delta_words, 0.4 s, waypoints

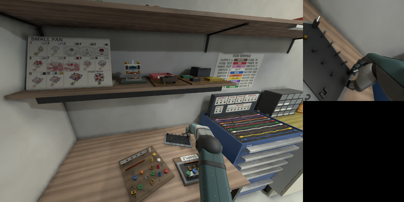R 357 699 766, 16 99 4, 6 -5 100, 28, tips 15 27 125, 19 72 126, 4 67 125. Base. Camera 736, 0 39 92, 100 0 0

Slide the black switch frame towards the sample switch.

R right 1 down 1 near 6 tipaway 0 close 17t500500500i500466487m500500500 B500500500
